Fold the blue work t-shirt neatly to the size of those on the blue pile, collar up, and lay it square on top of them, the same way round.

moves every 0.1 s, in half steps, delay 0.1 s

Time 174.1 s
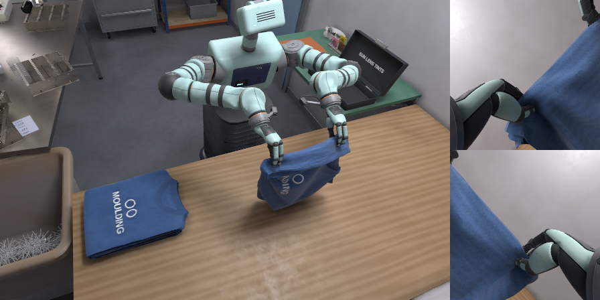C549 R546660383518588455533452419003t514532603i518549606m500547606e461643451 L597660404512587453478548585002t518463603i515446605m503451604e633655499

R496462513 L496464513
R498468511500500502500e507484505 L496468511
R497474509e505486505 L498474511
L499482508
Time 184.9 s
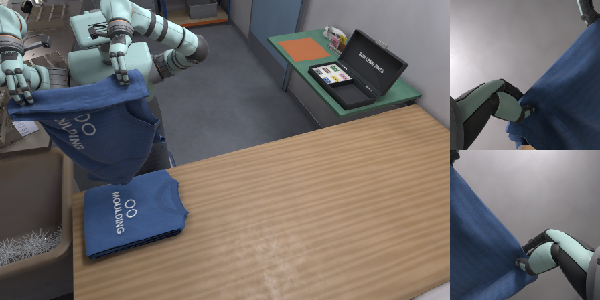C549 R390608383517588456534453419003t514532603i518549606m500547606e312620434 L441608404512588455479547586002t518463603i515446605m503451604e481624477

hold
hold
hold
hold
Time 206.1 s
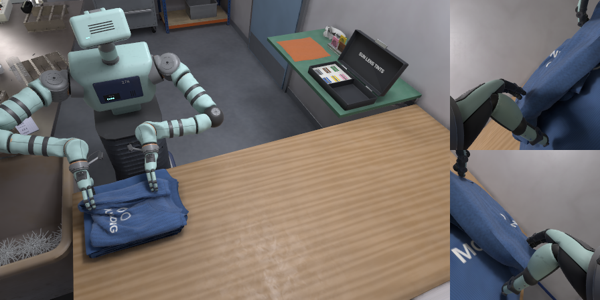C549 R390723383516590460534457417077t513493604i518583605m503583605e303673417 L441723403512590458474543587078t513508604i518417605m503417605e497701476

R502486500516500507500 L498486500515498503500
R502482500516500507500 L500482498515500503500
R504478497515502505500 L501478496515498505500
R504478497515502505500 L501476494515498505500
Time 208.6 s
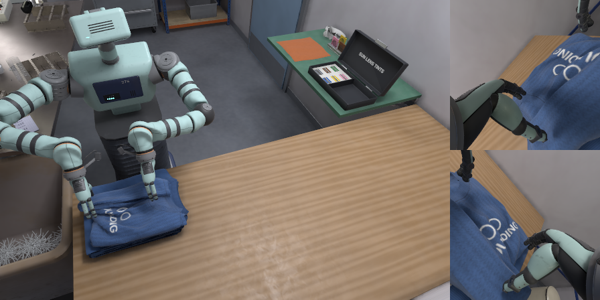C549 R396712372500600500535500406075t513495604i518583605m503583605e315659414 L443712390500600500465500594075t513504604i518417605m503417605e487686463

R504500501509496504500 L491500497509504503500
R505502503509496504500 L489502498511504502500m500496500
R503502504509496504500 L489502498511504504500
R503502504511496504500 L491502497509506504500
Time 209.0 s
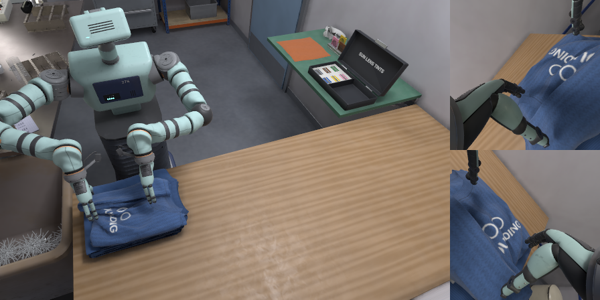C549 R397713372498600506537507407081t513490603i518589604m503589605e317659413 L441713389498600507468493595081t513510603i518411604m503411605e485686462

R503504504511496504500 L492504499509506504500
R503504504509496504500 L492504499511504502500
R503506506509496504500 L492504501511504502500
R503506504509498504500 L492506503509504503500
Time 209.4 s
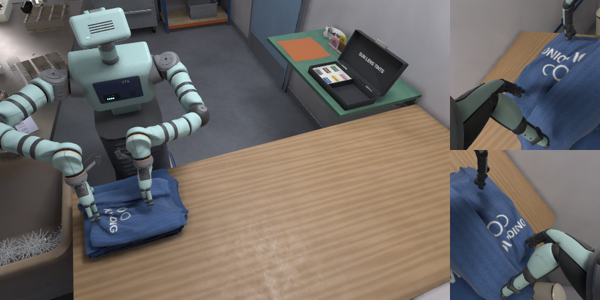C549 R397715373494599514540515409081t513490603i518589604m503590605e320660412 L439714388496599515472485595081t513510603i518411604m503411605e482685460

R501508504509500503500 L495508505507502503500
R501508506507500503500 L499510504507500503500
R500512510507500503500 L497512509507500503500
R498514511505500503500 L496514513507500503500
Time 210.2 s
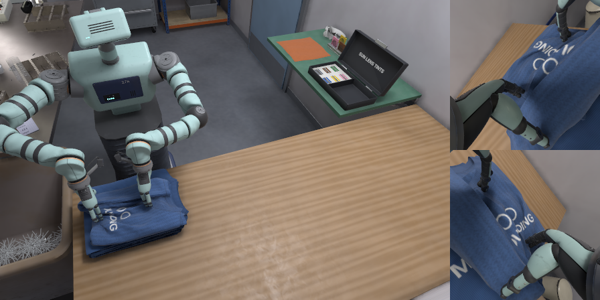C549 R397720376489597524539526412081t513490603i518589604m503590605e322661412 L437720391493597524474475593081t513510603i518411604m503411605e481687460

R490496524 L492496526
R490496526 L491496528
R493496528 L491496528
R492496526 L492496526
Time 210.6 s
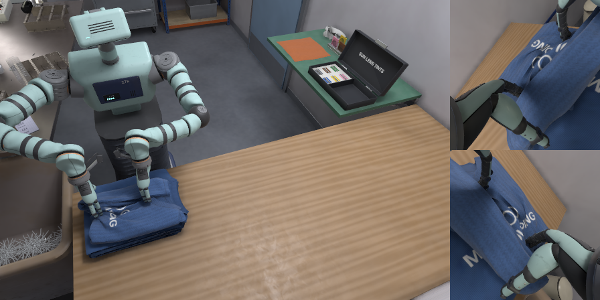C549 R395720381489597524539526412081t513490603i518589604m503590605e319660413 L435720396493597525474474593081t513510603i518411604m503411605e483687461

R492496524 L492496524
R492494524 L492496524
R492494524 L492494524
R494494521m501499500 L494494521
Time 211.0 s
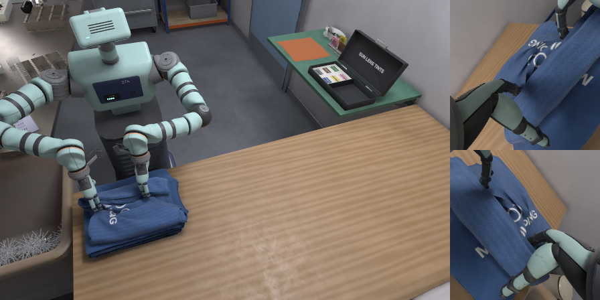C549 R393720386489597523540526412081t513490603i518589604m503590605e316659414 L433720401493597525474474593081t513510603i518411604m503411605e485687462

R493494519 L493494519
R493496519 L493494519
R495496517 L495494517
R495494517m499500500 L495494515
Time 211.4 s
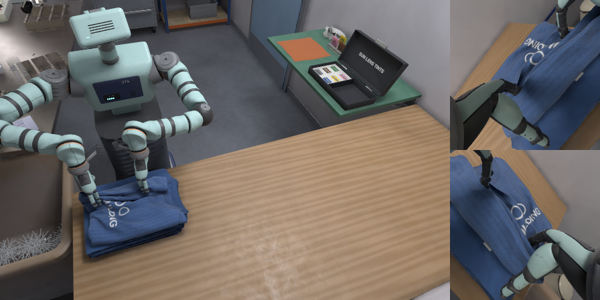C549 R391719390489597524540526412081t513489603i518589604m504590605e314658414 L432719405493597525474474593081t513510603i518411604m503411605e486686462

R495494515 L495494515
R496496513 L496494513
R497496509 L499496508
hold
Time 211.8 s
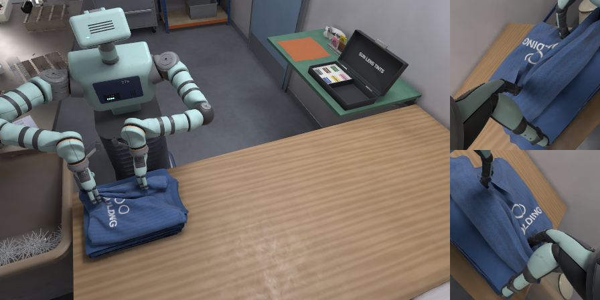C549 R390719393489597524540526412081t513489603i518589604m503590605e313657415 L431719408493597525474474593081t513510603i518411604m503411605e487685463

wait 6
Rm500500501
hold
hold
hold
hold
hold
Rm501499499
hold
hold
Rm499500500
hold
hold
hold
hold
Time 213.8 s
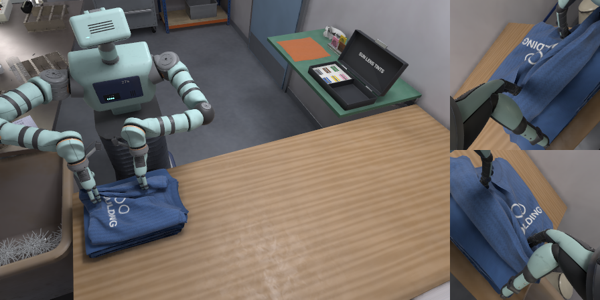C549 R390719393489597524539526412081t513489603i518589604m503590606e312657415 L431719408493597525474474593081t513510603i518411604m503411605e487685463

hold
hold
hold
hold
hold
hold
hold
hold
Rm500500501
hold
hold
hold
hold
hold
Rm500500499
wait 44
R501492504 L499492504
R501488506 L497488507
R499486508500498500500 L497486509
R498486511 L498486511
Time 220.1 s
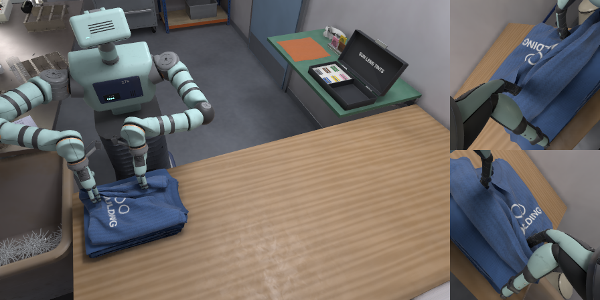C549 R390718393489597524539526412081t513489603i518589604m503590605e312656415 L431718408493597525474474593081t513510603i518411604m503411605e487684463

R498484513 L496486513
R496484513 L496486513
R495486515 L495484515
R495488519 L495486519
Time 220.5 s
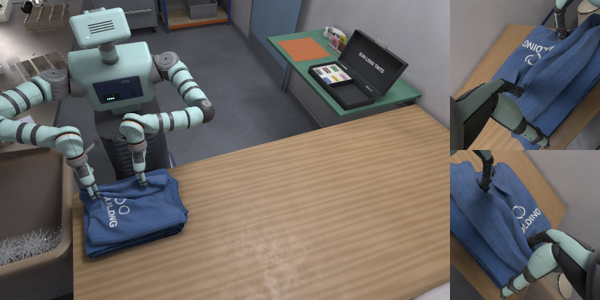C549 R390715395489597524540526412081t513489603i518589604m503590605e311655416 L430715410493597525474474593081t513510603i518411604m503411605e488682463

R494490521 L494490521
R494492521 L494492521e502504502
R494492521 L494494521498500500500
R492494524 L494496521
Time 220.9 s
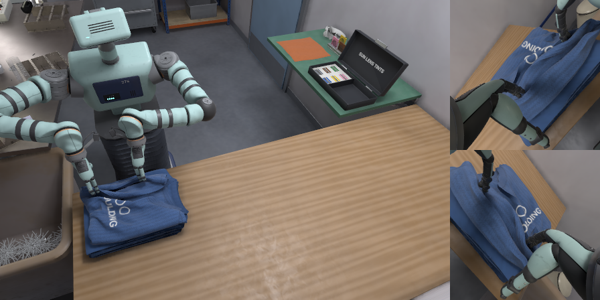C549 R388714399489597524540526412081t513489603i518589604m503590605e309653417 L428713414493597525474474593081t513510603i518411604m503411605e489680463

R492496522498500498500 L492496524
R492496522 L492494524498500500500
R494496521 L494494521
R494496521 L494496521
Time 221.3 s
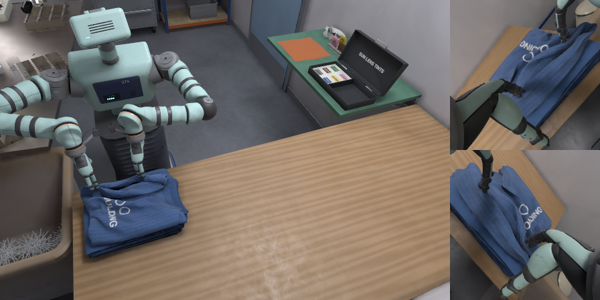C549 R386713404490597522541525412081t513489603i518589604m503590605e307652418 L427713419493597523474476593081t513510603i518411604m503411605e490679464

R494498521498500500500 L493500519
R493500519 L493500519498500498500
R493500518 L493500519
R495500517 L495500517
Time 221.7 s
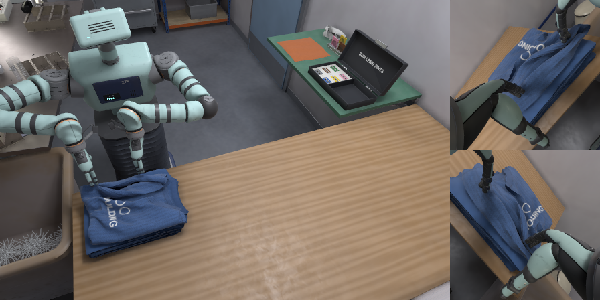C549 R385713408490597522541524412081t513489603i518589604m503590605e306652419 L425713423494597522474477594081t513510603i518411604m503411605e490678464

R497502517 L495502515
R497502515498500498500 L497502515
R496500513 L496500513
R496500513 L496500511
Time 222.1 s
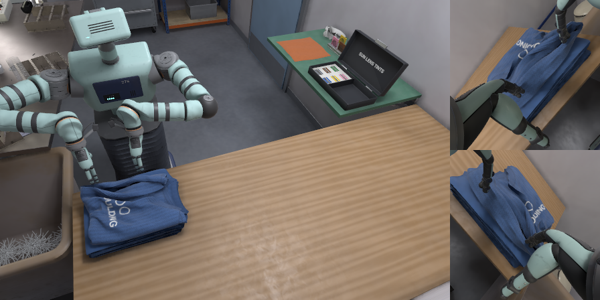C549 R384714411491597521541523412081t513489603i518589604m503590605e305652420 L424714426494597522474477594081t513510603i518411604m503411605e490677464

hold
L501498504
hold
L501496504498500500500
hold
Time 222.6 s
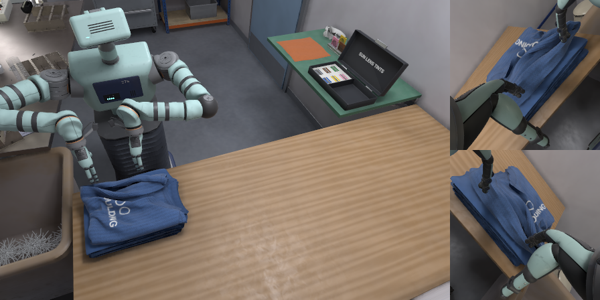C549 R383715412491597521541523411081t513489603i518589604m503590605e304652420 L424715427494597522474477594081t513510603i518411604m503411605e490677464

hold
L500498502
hold
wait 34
R500488500498500500500 L502486502
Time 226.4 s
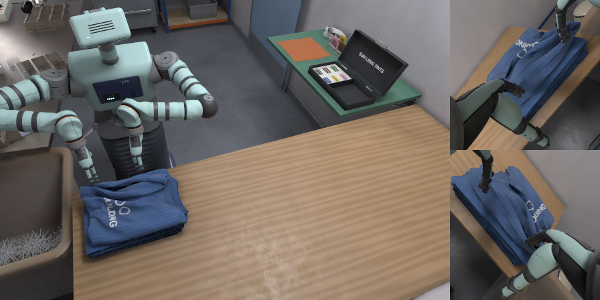C549 R383715412491597521541523412081t513489603i518589604m503590605e304652420 L424715427494597521474478594081t513510603i518411604m503411605e491677464

R500476498496502499500 L506476499498500498500e502494500
R499470496 L508470497496498499500e502490502
R501468494496502499500 L509468496496498499500e505486503
R500466490494502499500 L513466494493498497500
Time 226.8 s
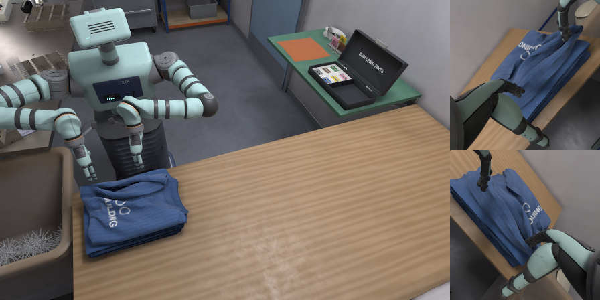C549 R383711411492598519540521411081t513489603i518589604m503590605e304650421 L425711426494598520473479594081t513510603i518411604m503411605e491675464

R500468488493502497500 L515468491493498497500
R501472484493502497500 L516472489493498497500
R500478480493502497500 L518478487493498497500
R500480478493502497500 L521480484493498497500
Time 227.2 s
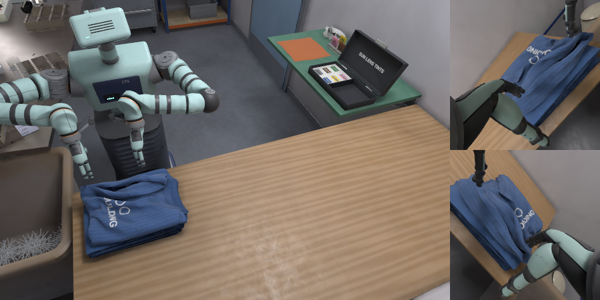C549 R383705408493599515539516409081t513489603i518589604m503590605e302648422 L428705424496599515472484595081t513510603i518411604m503411605e492670465

R502480475493502497500 L523482482491498497500
R501482471491502497500 L525482479491498497500
R502484467491502497500 L526484477493496497500
R502486463493502497500 L528486475493496497500e505518503
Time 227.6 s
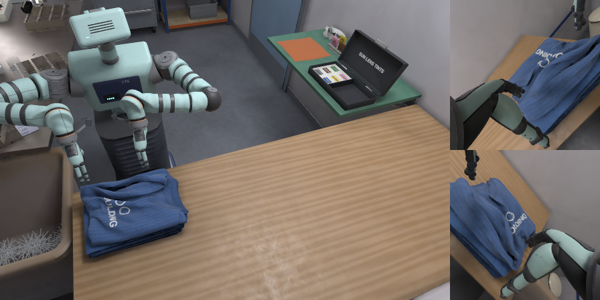C549 R384701401496599510538511408081t513489603i518589604m503590605e302647423 L433701419497599510470490595081t513510603i518411604m503411605e494670467

R502488463493502497500 L528488475494498499500e505522503
R502490463493502497500 L528490473494498499500
R502490465493502497500 L528492473491496497500
R502492467494502499500 L526494475493496497500
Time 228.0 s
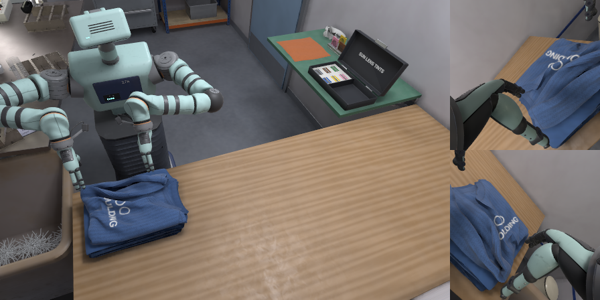C549 R384699392498600505537506407081t513489603i518589604m503590605e302649422 L439699412498600506468494595081t513510603i518411604m503411605e496672468

R503494469494502499500 L522494478494498499500
R503494471493502497500 L521494480494498499500
R502496475 L520496484496498499500
R500496488 L511498492498498498500
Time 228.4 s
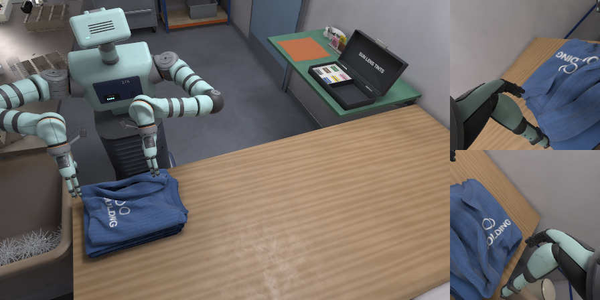C549 R384698385499600501535501406081t513489603i518589604m503590605e303650421 L444698406499600501466499594081t513510603i518411604m503411605e496675469

R500496498
R500496502
hold
hold
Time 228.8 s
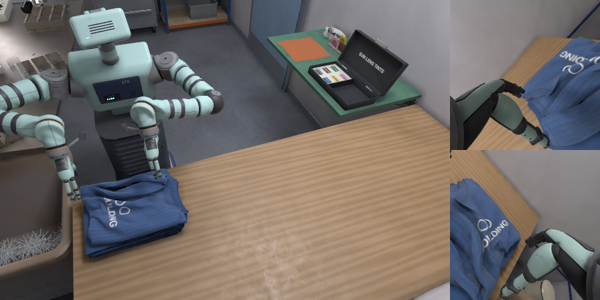C549 R384698382500600500535501406081t513489603i518589604m503590605e303650421 L446698405500600500465500594081t513510603i518411604m503411605e496675469

hold
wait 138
R499500508498500500500t500505501i500491501m500494500 L500500500504502501500t500490501i500509501m500506500
R499504514496500499500t500511501i500485501m500488500 L502504498509502503500t500485501i500515501m500512500
R499506518t500512501i500485501m500487500 L502506498509502504500t500492501m500513500
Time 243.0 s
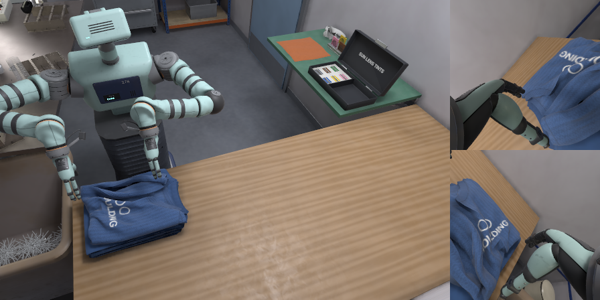C549 R384699383500600500535500406081t513490603i518587605m503589605e303650421 L446699405500600501465499594081t513509604i518413605m503412605e496675468

R499506518498502498500t500513500i500495500m500487500 L501508496509502504500t500494500i500505500m500506500
R497508519496502499500t500505500i500496500m500495500 L501510496511502504500t500497500i500502500m500505500
R498510521496500499500t500505500m500496500 L501512496513502504500t500492500i500504500m500501500
R498510523496500499500t500508500i500493500m500497500 L501512496513504504500t500498500i500501500m500502500
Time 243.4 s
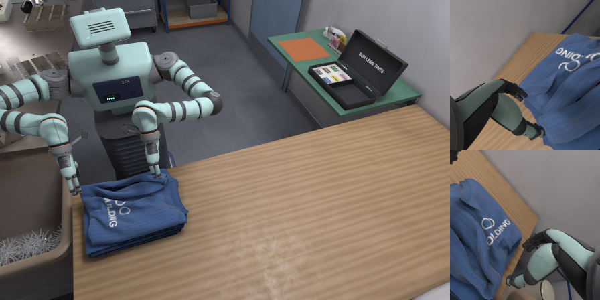C549 R384701386501600497534497406057t513504604i518574605m503574605e301651422 L446701404497599510467490594061t513498604i518425605m503423605e495676468

R498512523496500499500t500502500i500499500m500498500 L501514496513504504500m500502500
R498514521496500499500t500507500i500495500m500497500e498502500 L502516498513502504500
R498514521496500499500t500498500i500502500m500500501 L502516498513502506500
R497514519496500499500m500501500 L502516498511502506500
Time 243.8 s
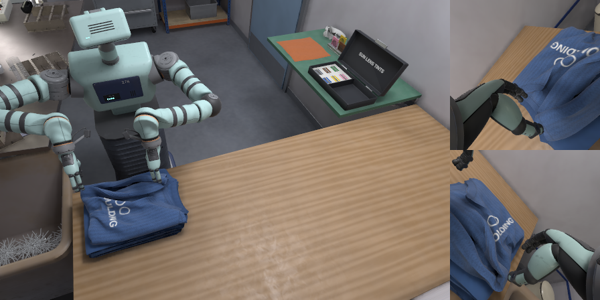C549 R384704391502600494534493406050t513509605i518570605m504572605e300651422 L446705403494598520470479593057t513495604i518426605m503425605e493677466

R497516517496500499500m500501500 L502516498511502504500
R499516516495500497500 L502518498511504502500e486518492
R501518514495500497500 L502518500511504502500e487520494
R500518510496500499500 L502518500509502503500
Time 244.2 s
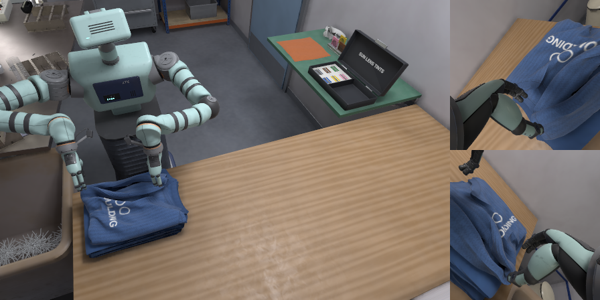C549 R383708394504599490534489407052t513507605i518571605m504572605e299653422 L446709402491595529473470591057t513495604i518426605m503426605e491680465

R501518508 L500518500507500503500
R501518508498500498500 L500518502507500503500
R501516506496500499500 L500516502507502503500
R501516504496500499500 L501514504504502501500
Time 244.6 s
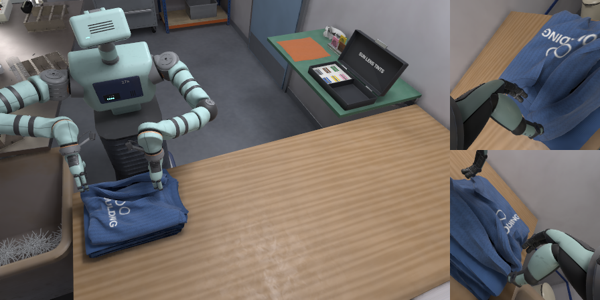C549 R383713395505599488534487407052t513507605i518572605m504572605e300656421 L446714402490593535474463589057t513495604i518426605m503426605e490682464

R501516504 L501514504504502501500
R501516506498500500500 L499514504504500501500
R501514506496500499500 L499514504504500501500
R501512504 L501512504
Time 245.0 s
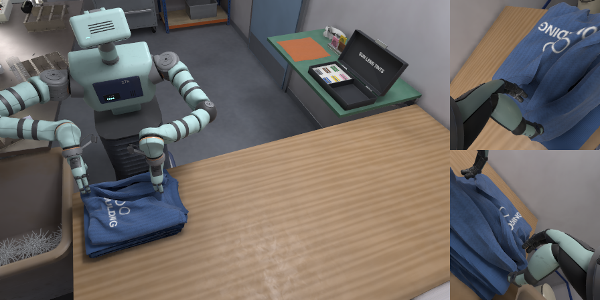C549 R383717396505599485534484407052t513507605i518572605m504572605e300658420 L446718402489591539475459588057t513495604i518426605m503426605e489684464

R500512502 L501510504
R500510502 L499508504500500500500
R500508502498500500500 L499506504
hold
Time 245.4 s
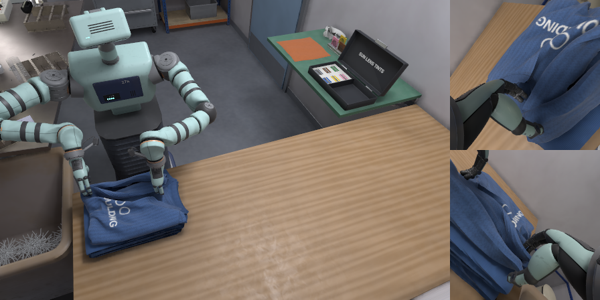C549 R383720396506599484534483407052t513507605i518572605m504572605e301661420 L446721402489591540476458588057t513495604i518426605m503426605e489686464

L500498502
hold
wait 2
Rt500503500i500497500m500497500 L499498506502500502500t500497500i500503500m500503500
R498498502t500505500i500495500m500495500 L499502508t500495500i500505500m500505500
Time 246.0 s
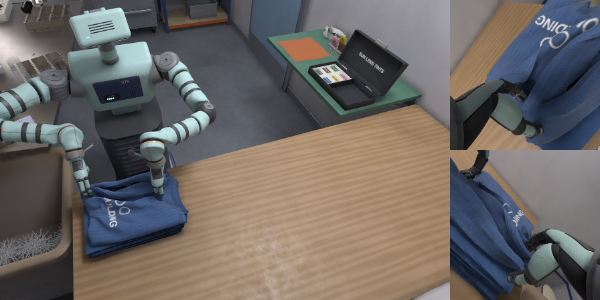C549 R383721396506598483534482408052t513507605i518572605m504572605e301661419 L446722402489591540476458588057t513495604i518426605m503426605e489687464

R498498502500498500500t500505500m500495500 L499502508502500500500i500505500
Rt500505500i500495500m500495500 L498502511502500500500t500495500i500505500m500505500
Rt500504500i500495500m500495500 L498500511t500495500i500505500m500505500
Rt500504500i500495500m500495500 L499500508i500505500m500505500
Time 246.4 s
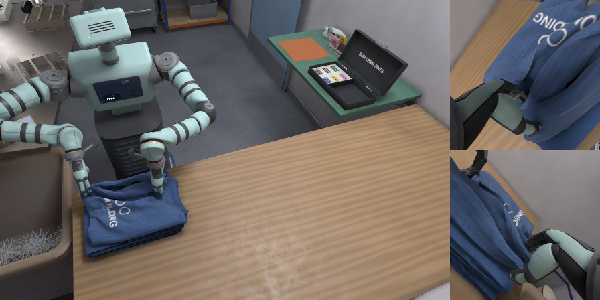C549 R383721396506598483535482408043t513512605i518567605m504567605e300661420 L445723404489590542476456587047t513491604i518431605m503431605e489687465

Rt500504500i500495500m500495500 L499500508502500502500t500496500i500505500m500505500
Rt500504500i500495500m500495500 L497498509t500496500i500505500m500505500
Rt500504500i500495500m500495500 L497498509500500500500t500496500i500505500m500505500
Rt500504500i500495500m500495500 Lt500496500i500505500m500505500
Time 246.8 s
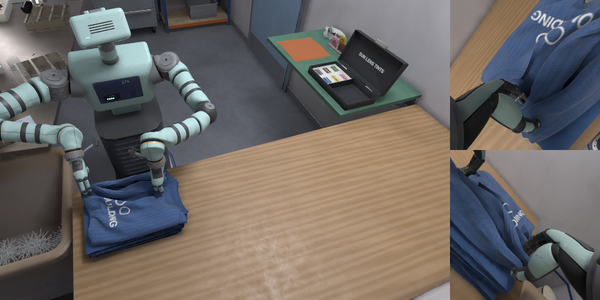C549 R383721396506598483535482408032t513516605i518561605m504561605e300661420 L445723405488589543476455586037t513486604i518437605m504437605e490687465

Rt500504500i500495500m500495500 L499496506498500498500t500496500i500505500m500505500
Rt500505500i500495500m500495500 L497496509t500496500i500505500m500505500
Rt500505500i500494500m500495500 L497496509498500500500t500496500i500505500m500505500
Rt500505500i500494500m500495500 L499496506496500501500t499495500i500505500m500505500
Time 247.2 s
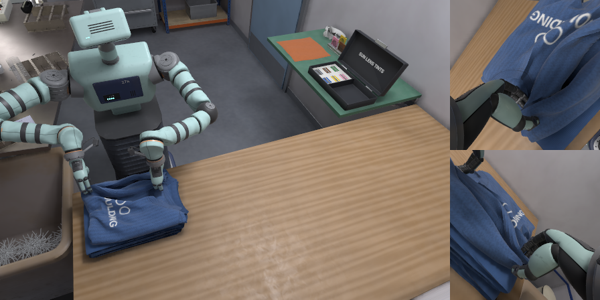C549 R383721396506598483535482408022t513520605i518555606m504555605e300661420 L445723406489590542476457587027t513482605i518442605m504443605e490687466

Rt500505500i500494500m500495500 L499496506496500499500i500505500m500505500
Rt499505500i500494500m500494500 L499496506496500499500t500495500i500505500m500505500
R499496504502500500500t499506500i500493500m500494500 L499496506496500499500t500495500i500506500m500505500
Rt500506499i500493499m500494499 L499496508496500499500t500495500i500506500m500505500
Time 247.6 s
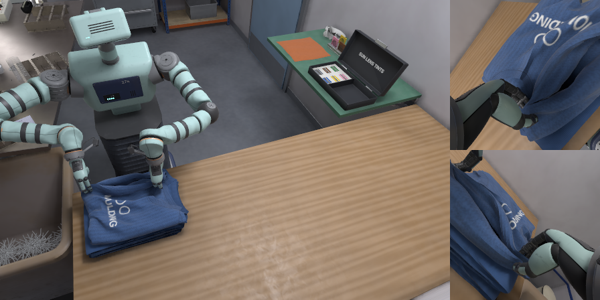C549 R383721396506598483535482408012t513525605i518549606m504550606e300661420 L444723407489591539476459588017t513478605i518448606m504448605e491687466

R500496502t500507499i500492498m500494499 L499494508496500499500t500494500i500506500m500505500
Rt500507499i500492498m500493499 L499494506496500499500t500494500i500507500m500506500
R500496502502500502500t500502499 L499494504494500499500t500493499i500507499m500506499
Rt500502499i500498499m500493499 L499494506494500499500t500491499i500509498m500507499
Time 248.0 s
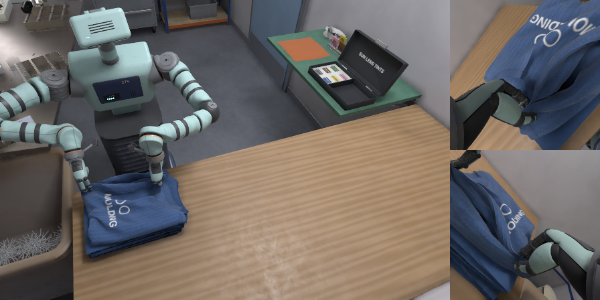C549 R383721396506599484535483408005t513528605i518544606m503545606e300661420 L444723408490593536475462589009t513475605i518453606m503453606e492687467

Rt501512497i499493498m500495498 Lt500496499m500507499
Rt503527490i498485493m501492495 Li500504499m500507499
Rt505539480i497476487m501488491 Lt501485496i499509497m500505497
Rt506540477i497474485m501485490 Lt503469488i497517492m501508494
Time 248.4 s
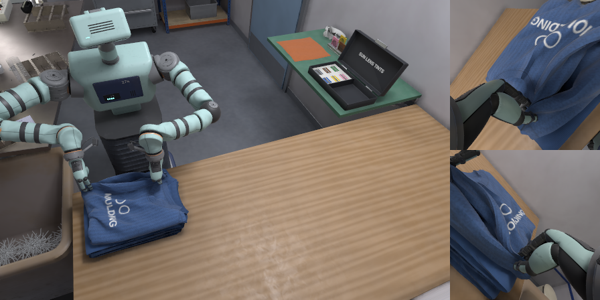C549 R383721396506599485535484408003t513528605i518543606m503544607e300661420 L444722408490594534475465590007t513477606i518456606m503457607e493688468

Rt506539477 Lt505458479i496525486m502512492
Lt505456476i496527484m502514491
Ri497473484
Rt506539477
hold
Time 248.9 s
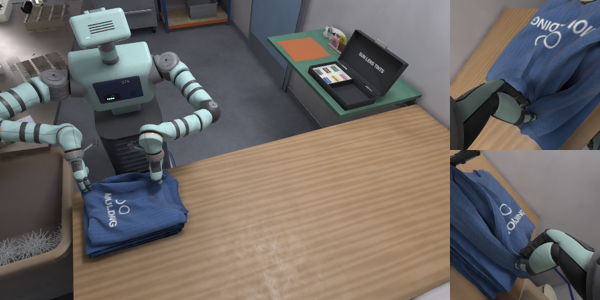C549 R383721396506599485535484408002t513529605i518543606m504544607e300661420 L444722408490594534475465590004t513473606i518457606m502457606e493688468

Lm502515491
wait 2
R500492502 L499492504496500499500
R502488502 L497488507493500497500
R502484502502500500500 L499486508491500497500
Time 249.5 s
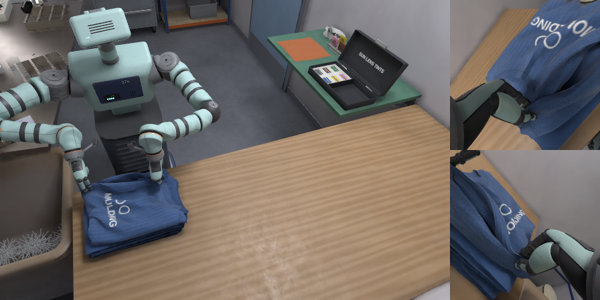C549 R383721396506599485535484408002t513529605i518543606m504544607e300661420 L444722408491594533475466591004t513473606i518457606m504457606e493687468

R500482500502500502500 L499484508491500497500
R502480498 L497480509491498497500e502502502
R502478498 L497478509489498498500
R502478498502500500500 L499478508489500498500
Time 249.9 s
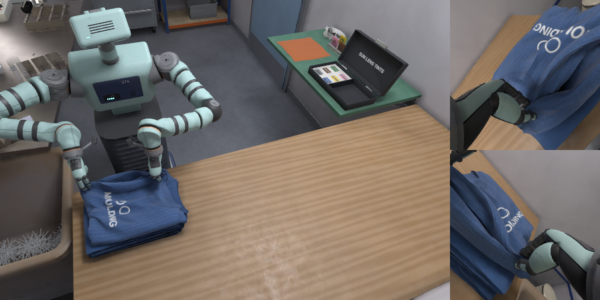C549 R383718395505599487535486407002t513529605i518543606m504544607e300659420 L444719409493596527474472592004t513473606i518456606m504456606e495687469

R502476498502500502500 L499476508489500496500
R502476498502500502500 L499476506489498496500
R504474497 L501474506487498496500
R503474495502500500500 L501474506487498496500
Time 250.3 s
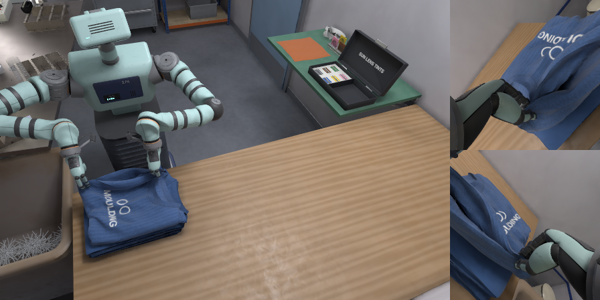C549 R384713394504599488535488407002t513529605i518543606m504544607e300656421 L443715410495598518472481594004t513473605i518456606m504456606e496685470

R501474494 L501474506489498496500
R501474494502500502500 L501474506489500498500
R503474493 L501472504489500498500
R504476491 L503472504489498496500
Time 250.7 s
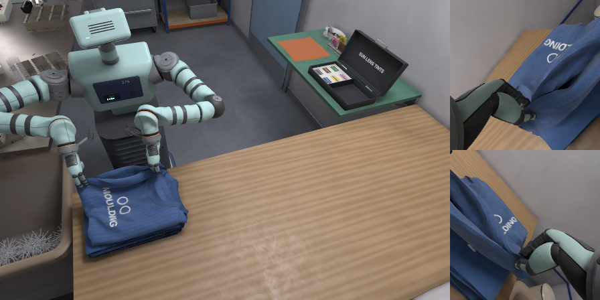C549 R384708392504599490535489407002t513529605i518543606m504544607e300654421 L444709410497600509471490595004t513472605i518456606m504456607e498682471

R503476491e504488501 L503474504489498496500
R503476493500500502500 L503476504489498498500
R503478491 L503476504489498498500
R503482491502500500500 L503478504491498497500
